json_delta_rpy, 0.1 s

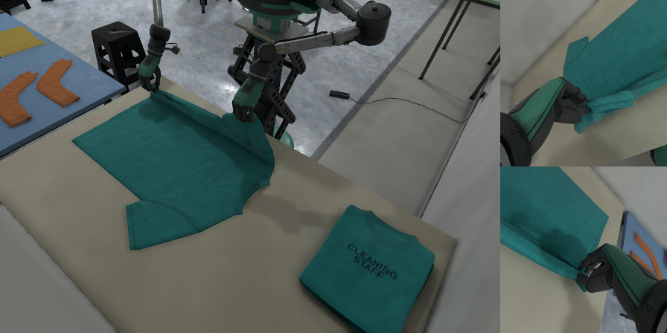R 498 -186 67, -11 -1 -99, 99 7 -11, 2, tips 17 42 122, 22 59 125, 3 59 124, -12 54 122, -28 56 109. L 465 286 173, -12 -1 -99, -99 -6 12, 0, tips 16 -47 122, 21 -59 126, 3 -53 124, -12 -50 122, -27 -52 110. Base. Camera 1087 829 852, -51 -41 -75, -66 75 5

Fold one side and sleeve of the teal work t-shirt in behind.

{"right": {"position": {"x": 2.9, "y": 0.0, "z": 0.1}, "rotation": {"roll": -0.2, "pitch": 0.7, "yaw": 0.0}, "grip": 0.00}, "left": {"position": {"x": 9.6, "y": 0.6, "z": 0.7}, "rotation": {"roll": -0.2, "pitch": 0.5, "yaw": 0.0}}}
